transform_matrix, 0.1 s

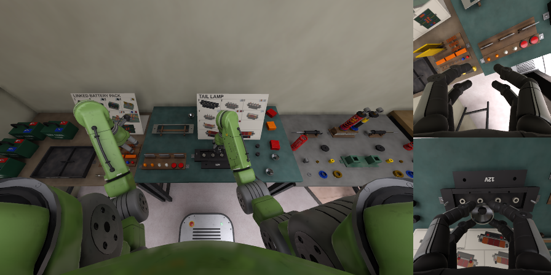R 489 -88 109, 0 -1 -100, 0 100 -1, 21, tips 19 -18 146, 18 19 145, -18 19 145, -18 -19 145. L 433 366 248, 14 7 -99, -42 -90 -12, 40, tips 18 28 146, 18 -28 146, -18 -28 146, -18 28 146. Base. Head 0 57. Camera 103 1 821, 54 0 -84, 0 -100 0
right matrix: -1.000 -0.004 0.003 0.489 -0.004 1.000 -0.009 -0.088 -0.003 -0.009 -1.000 0.109; gripper: 0.021; thumb: 0.019 -0.018 0.146; index: 0.018 0.019 0.145; middle: -0.018 0.019 0.145; ring: -0.018 -0.019 0.145
left matrix: 0.896 -0.422 0.138 0.433 -0.434 -0.899 0.067 0.366 0.096 -0.119 -0.988 0.248; gripper: 0.040; thumb: 0.018 0.028 0.146; index: 0.018 -0.028 0.146; middle: -0.018 -0.028 0.146; ring: -0.018 0.028 0.146
base: 0.000 0.000 0.000
head: -0.001 0.993

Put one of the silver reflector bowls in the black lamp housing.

right matrix: -1.000 -0.004 0.004 0.494 -0.004 1.000 0.000 -0.047 -0.004 0.000 -1.000 0.102; gripper: 0.006; thumb: 0.018 -0.008 0.143; index: 0.018 0.006 0.141; middle: -0.018 0.005 0.140; ring: -0.018 -0.005 0.140
left matrix: 0.896 -0.422 0.137 0.433 -0.434 -0.899 0.066 0.366 0.095 -0.119 -0.988 0.248; thumb: 0.018 0.028 0.147
head: 0.000 0.991
